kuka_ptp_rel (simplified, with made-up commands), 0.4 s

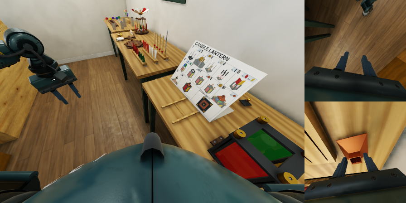R joints 81 120 -110 59 -94 68 -88, -49 -812 58, -31 -19 -93, 53 -85 0, 49. L joints 98 72 -90 113 -85 96 -93, 400 339 182, -1 0 -100, -72 70 0, 40. Torso joints 425. Base. Head 0 49. Camera 108 0 490, 66 0 -75, 0 -100 0

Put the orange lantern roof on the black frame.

R: PTP_REL {A1 -0.02, A2 -0.07, A3 -0.02, A4 -0.12, A5 0.07, A6 0.06, A7 0.18}
R: GRIP(0.0)
